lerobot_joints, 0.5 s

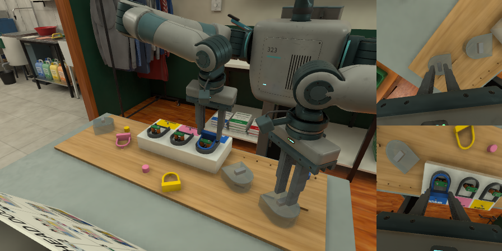R joints 109 28 -104 116 -67 87 73, 464 -113 959, -18 -12 -98, 20 -98 8, 51. L joints 97 36 -92 111 -84 90 40, 558 147 934, 0 0 -100, -57 -82 0, 26. Torso joints 635. Camera 971 186 1327, -69 -52 -50, -59 81 -3
{"right_j1.pos": 109.1, "right_j2.pos": 27.7, "right_j3.pos": -103.6, "right_j4.pos": 116.1, "right_j5.pos": -67.0, "right_j6.pos": 86.7, "right_j7.pos": 72.7, "right_grip.pos": 40, "left_j1.pos": 97.1, "left_j2.pos": 35.8, "left_j3.pos": -92.2, "left_j4.pos": 110.9, "left_j5.pos": -84.2, "left_j6.pos": 89.7, "left_j7.pos": 40.5, "left_grip.pos": 20, "t1.pos": 634.5}

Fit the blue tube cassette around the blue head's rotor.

{"right_j1.pos": 109.9, "right_j2.pos": 30.9, "right_j3.pos": -103.5, "right_j4.pos": 122.5, "right_j5.pos": -72.8, "right_j6.pos": 81.0, "right_j7.pos": 81.2, "right_grip.pos": 32, "left_j1.pos": 97.1, "left_j2.pos": 35.8, "left_j3.pos": -92.2, "left_j4.pos": 110.9, "left_j5.pos": -84.2, "left_j6.pos": 89.7, "left_j7.pos": 40.5, "left_grip.pos": 20, "t1.pos": 634.5}
